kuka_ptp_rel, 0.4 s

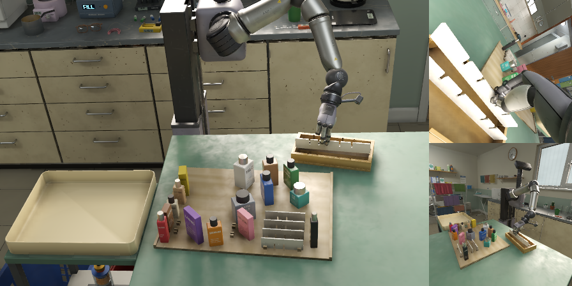R joints 122 -11 -31 106 -28 -34 114, 388 -398 72, -17 -13 -98, -23 -96 17, 0, tips 13 34 104, 20 42 106, 5 43 105, -8 37 47. Torso joints 816. Base. Camera 268 -1876 1102, -13 81 -57, 99 10 -8

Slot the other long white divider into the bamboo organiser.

PTP_REL {A1 -0.84, A2 0.97, A3 0.31, A4 -1.65, A5 0.12, A6 -2.09, A7 -0.98}
